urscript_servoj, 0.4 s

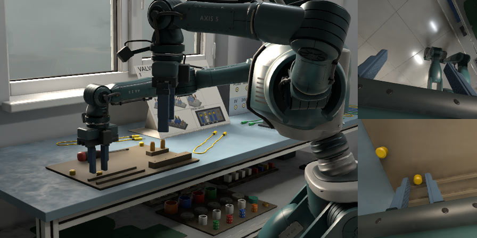R joints 80 -1 -84 45 -102 87 86, 578 -1 34, 0 0 -100, -64 -77 0, 30. L joints -5 115 20 114 119 -92 31, 348 370 259, 0 0 -100, 0 -100 0, 110. Torso joints 305. Base. Camera 246 1385 475, 7 -98 -21, -100 -8 1
servoj([1.3974, -0.0161, -1.4615, 0.7926, -1.7718, 1.5234, 1.4946]) # right
rq_move(186) # right
servoj([-0.0870, 2.0089, 0.3573, 1.9938, 2.0731, -1.6106, 0.5335]) # left
rq_move(0) # left
set_torso([0.305])
set_base([0.000, 0.000, 0.0000])

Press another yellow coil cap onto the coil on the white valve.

servoj([1.3868, -0.0217, -1.4691, 0.7788, -1.7791, 1.5094, 1.4891]) # right
set_base([0.000, 0.000, -0.0001])
